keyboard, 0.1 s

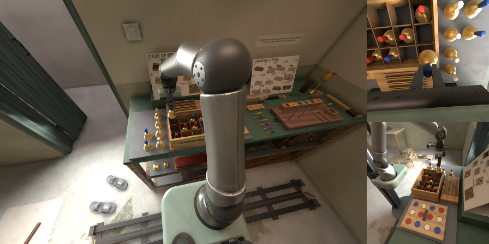R -69 492 514, 0 100 0, -98 0 -18, 16. Camera 703, 0 77 63, 100 0 0

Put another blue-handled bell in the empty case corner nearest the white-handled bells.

> d1 x16
